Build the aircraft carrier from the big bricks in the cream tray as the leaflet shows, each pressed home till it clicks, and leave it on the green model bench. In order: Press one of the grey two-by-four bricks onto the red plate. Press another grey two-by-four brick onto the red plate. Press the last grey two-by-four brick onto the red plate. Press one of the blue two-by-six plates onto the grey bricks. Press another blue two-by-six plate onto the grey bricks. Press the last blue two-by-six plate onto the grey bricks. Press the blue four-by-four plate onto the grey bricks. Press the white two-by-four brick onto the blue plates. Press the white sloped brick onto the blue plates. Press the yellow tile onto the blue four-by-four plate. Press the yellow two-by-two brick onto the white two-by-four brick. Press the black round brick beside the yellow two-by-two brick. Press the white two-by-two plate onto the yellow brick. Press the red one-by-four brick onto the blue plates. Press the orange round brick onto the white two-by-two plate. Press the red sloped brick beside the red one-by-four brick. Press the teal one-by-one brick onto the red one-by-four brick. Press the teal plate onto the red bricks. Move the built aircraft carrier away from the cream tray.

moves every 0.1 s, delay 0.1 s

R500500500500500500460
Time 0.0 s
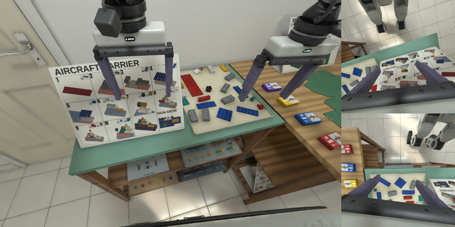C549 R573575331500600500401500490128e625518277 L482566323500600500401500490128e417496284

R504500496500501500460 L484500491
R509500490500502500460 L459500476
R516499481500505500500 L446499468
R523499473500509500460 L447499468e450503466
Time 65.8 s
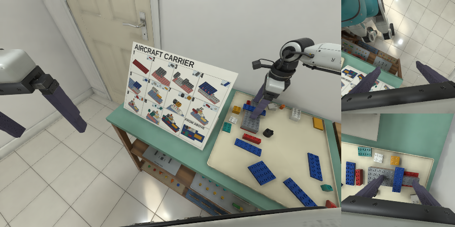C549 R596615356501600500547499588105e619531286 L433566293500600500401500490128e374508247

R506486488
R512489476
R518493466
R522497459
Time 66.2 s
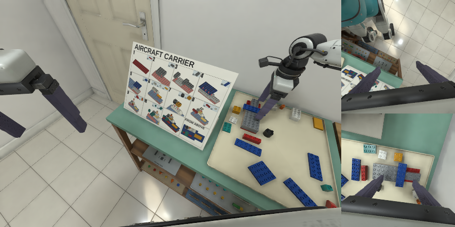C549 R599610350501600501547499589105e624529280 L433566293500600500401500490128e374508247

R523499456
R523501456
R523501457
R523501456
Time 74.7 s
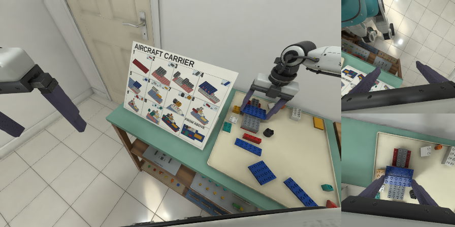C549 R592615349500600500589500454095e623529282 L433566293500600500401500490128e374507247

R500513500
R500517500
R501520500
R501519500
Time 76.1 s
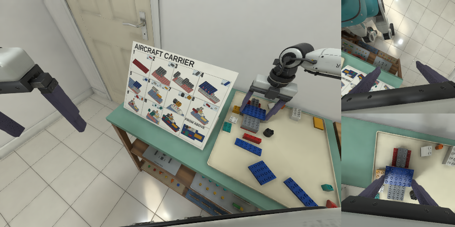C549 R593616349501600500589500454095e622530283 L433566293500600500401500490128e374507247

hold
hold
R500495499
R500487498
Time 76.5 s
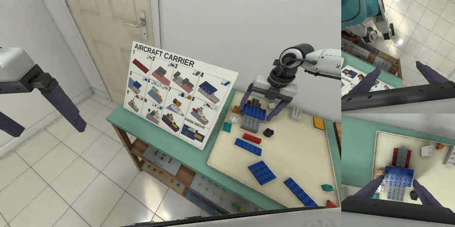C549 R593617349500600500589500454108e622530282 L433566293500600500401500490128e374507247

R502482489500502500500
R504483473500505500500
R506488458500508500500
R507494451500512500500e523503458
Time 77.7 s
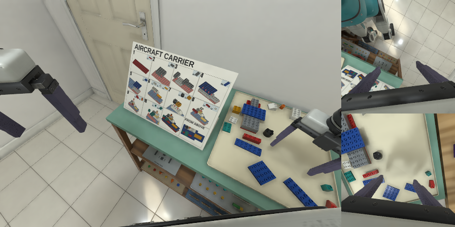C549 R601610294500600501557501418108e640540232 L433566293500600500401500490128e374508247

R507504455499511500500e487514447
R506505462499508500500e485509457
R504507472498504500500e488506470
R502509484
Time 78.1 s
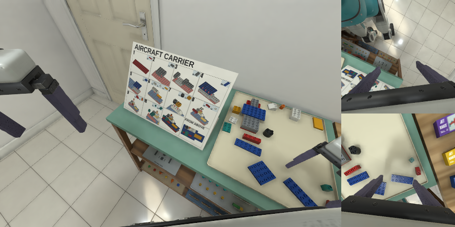C549 R604612276500600501544501410108e634547208 L433566293500600500401500490128e374508247

R501508493
R500504498500500500500
R500501500
hold
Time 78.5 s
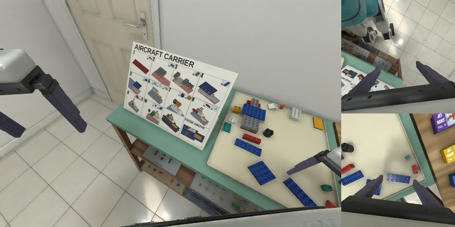C549 R604614273500600500544500410108e632547203 L433566293500600500401500490128e374508247

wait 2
R499504499
R497508497
R498513498
R499517499
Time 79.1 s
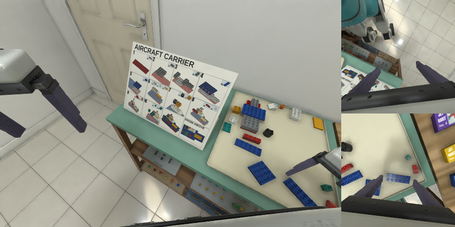C549 R604616272500600500544500410108e632547202 L433566293500600500401500490128e374508247

R500515500
R500510500
R500505500
hold
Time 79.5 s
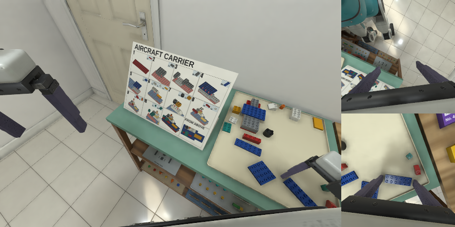C549 R604622272500600500544500410108e633546203 L433566293500600500401500490128e374508247

hold
hold
hold
R500500500500500500476
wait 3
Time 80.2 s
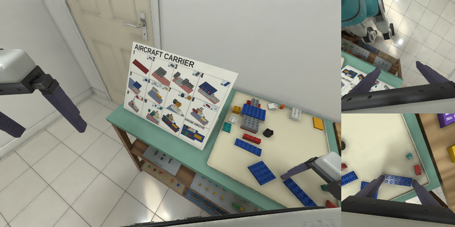C549 R604623272500600500544500410095e633546203 L433566293500600500401500490128e374508247

hold
hold
R500496501
R500488502e499505501
R498483511500498500500
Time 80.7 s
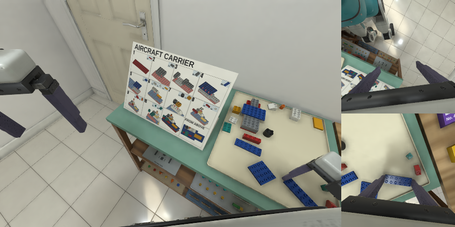C549 R604622272500600500544500410095e633546203 L433566293500600500401500490128e374508247

R495482525500495500500
R492486538499491500500
R490490546500488500500
R490493549500486500500
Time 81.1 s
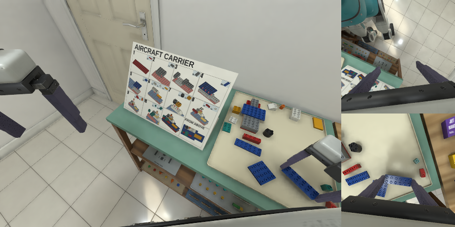C549 R602615282500600500551500414095e637545216 L433566293500600500401500490128e374508247

R490494549501486500500
R489495549501486501500
R489495549501485501500
R490495550501485500500
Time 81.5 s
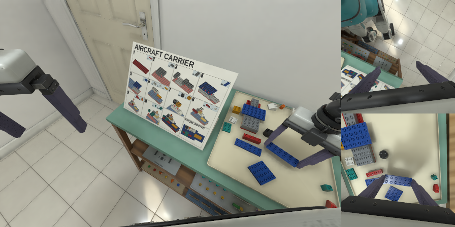C549 R597612304500600499568499427095e639536243 L433566293500600500401500490128e374508247

R490495550501486500500e486484548
R490496548501486500500e484484544
R491497546501487500500e482487540
R492501539501490500500e483492533
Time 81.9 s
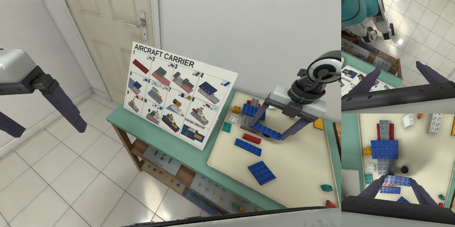C549 R592610326500600499583500444095e633529265 L433566293500600500401500490128e374508247

R493504533501493500500
R496507523
R498511511501499500500
R500509503
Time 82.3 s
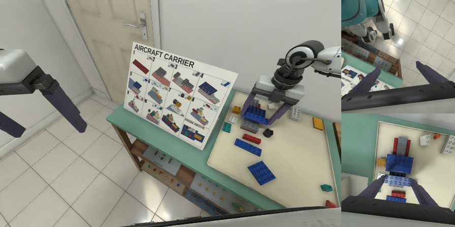C549 R589612340500600499588500453095e626527277 L433566293500600500401500490128e374508247

R500504500
hold
hold
hold
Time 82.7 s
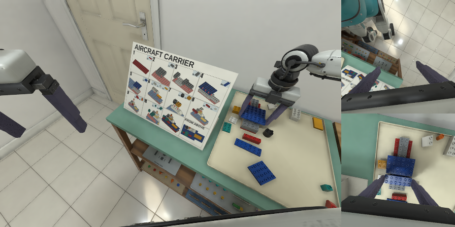C549 R588614341500600500589500454095e626528278 L433566293500600500401500490128e374508247

hold
R501501501
R501503502
R501503502
R501502501
R500502501
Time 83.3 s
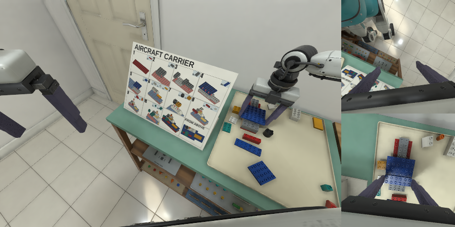C549 R589615342500600500588500453095e625528279 L433566293500600500401500490128e374508247

R500504501
R500508500
R500512500
R500516500
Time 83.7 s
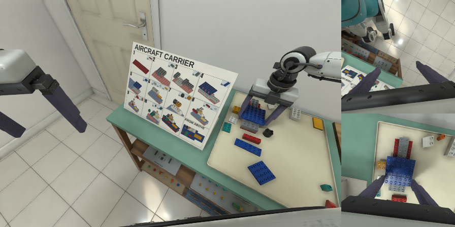C549 R589616342500600500589500454095e625529279 L433566293500600500401500490128e374508247

R500519500
R501518500
R501516500
R501510500
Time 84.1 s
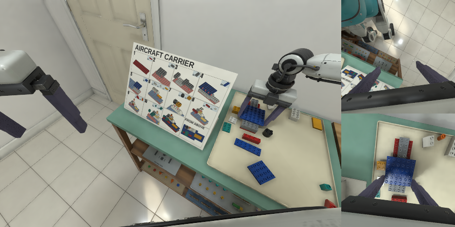C549 R589617343501600501589500453095e625529280 L433567293500600501401500490128e374508248

R500503500
R500501500
hold
hold
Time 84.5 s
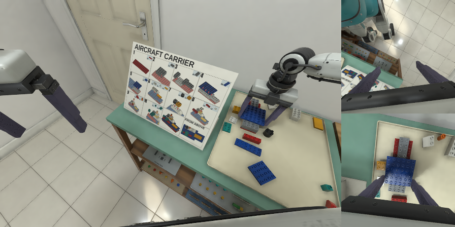C549 R589616342501600500588500453095e625529279 L433566293500600500401500490128e374508247

hold
hold
R500501500500500500513
hold
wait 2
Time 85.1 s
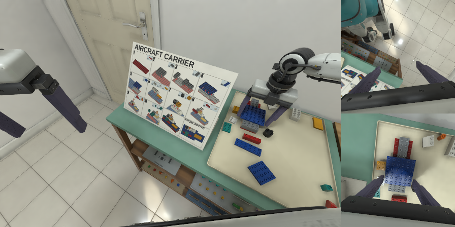C549 R589617342501600500588500453103e625529279 L433566293500600500401500490128e374508247

R500496500
R500489500
R497484493
R492483482500501500500
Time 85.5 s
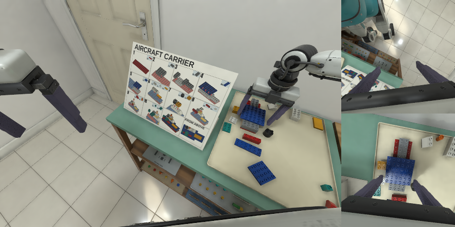C549 R589614341500600500588500453108e625528279 L433566293500600500401500490128e374508247

R488488471500502500500
R484495462499502500500e511498481
R482500460499502501500e509500483
R483503462499503501500
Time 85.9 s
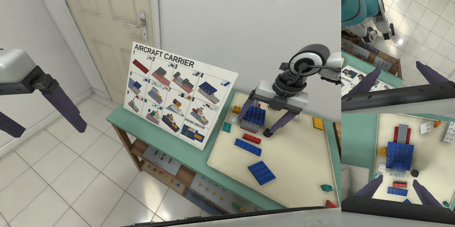C549 R583609327500600501587500451108e630527272 L433566293500600500401500490128e374507247

R486506466
R489508473499501500500
R492509481499501500500
R495509490
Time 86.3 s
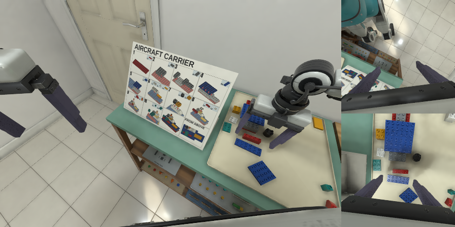C549 R577612314500600500586500449108e633529266 L433566293500600500401500490128e374508247

R498507496
hold
R500501500
hold
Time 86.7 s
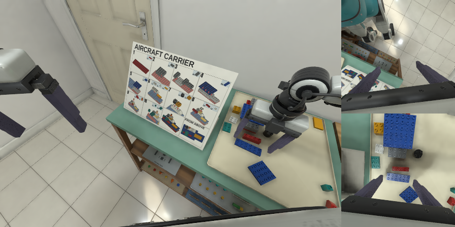C549 R576614312500600500586500448108e633530266 L433566293500600500401500490128e374508247

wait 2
R500512500
R500523500
R500521500
R500512499
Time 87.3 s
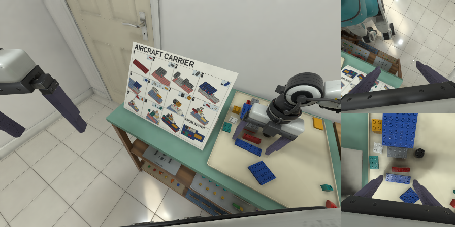C549 R576619312500600500586500448108e632531267 L433566293500600500401500490128e374508247

R500505500
hold
hold
hold
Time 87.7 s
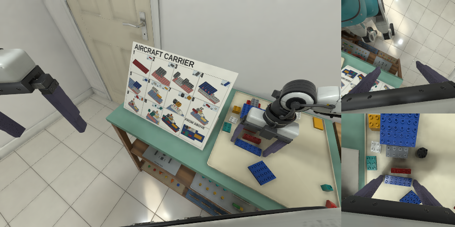C549 R576622312500600500586500448108e632532268 L433566293500600500401500490128e374508247

hold
R500500500500500500476
hold
hold
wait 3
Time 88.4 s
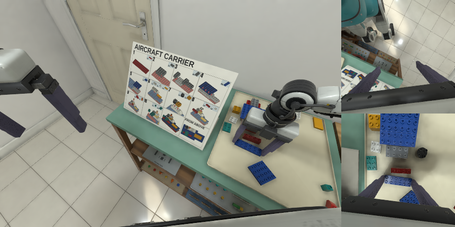C549 R576622312500600500586500448095e632532268 L433566293500600500401500490128e374508247

R500496500
R500488501
R503481508
R508478519500498500500e497491504
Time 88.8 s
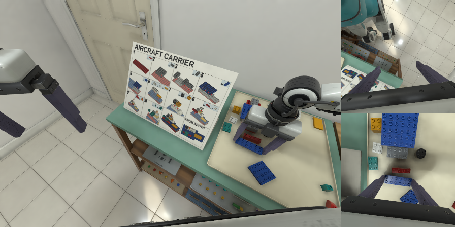C549 R577619313500600500586500448095e632531267 L433566293500600500401500490128e374508247

R512479530500497500500
R515484537500497500500
R514491536500497499500
R512498530
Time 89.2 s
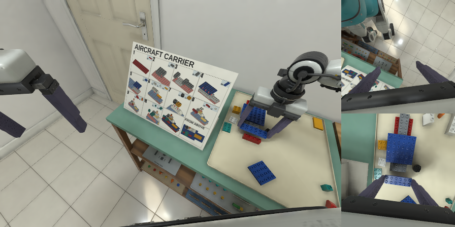C549 R582611327500600499588500452095e631528270 L433566293500600500401500490128e374508247

R508505521501499500500
R504510510501499500500
R502509503
hold
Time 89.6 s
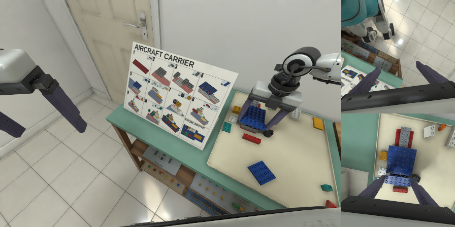C549 R585613334500600500589500454095e628528275 L433566293500600500401500490128e374508247

hold
hold
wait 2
R500502501
R501503503
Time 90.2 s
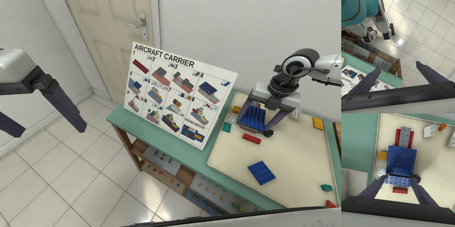C549 R585614334500600500589500454095e628528275 L433566293500600500401500490128e374508247

R501503503
R501502501
R501502500
R501503500
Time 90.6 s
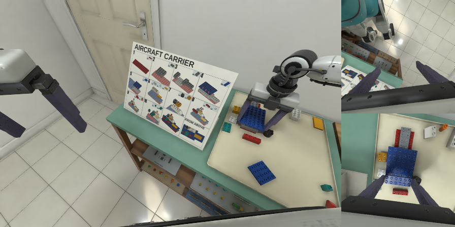C549 R585615335500600500589500453095e627528276 L433566293500600500401500490128e374508247

R500507500
R500512500
R500516500
R500519500
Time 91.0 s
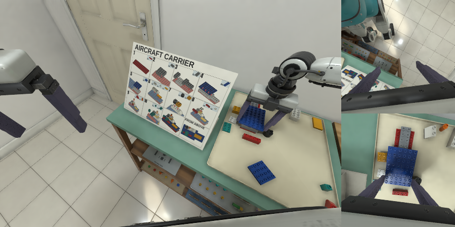C549 R585616336501600500589500454095e627529277 L433566293500600501401500490128e374508247

R500518500
R501517500
R501510500
R500503500e501497498
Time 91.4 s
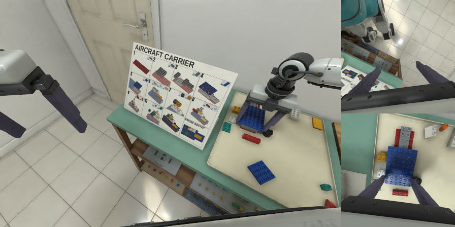C549 R586617336501600501589499453095e627529277 L433567293500600501401500490128e374508247

R500501500
hold
hold
hold
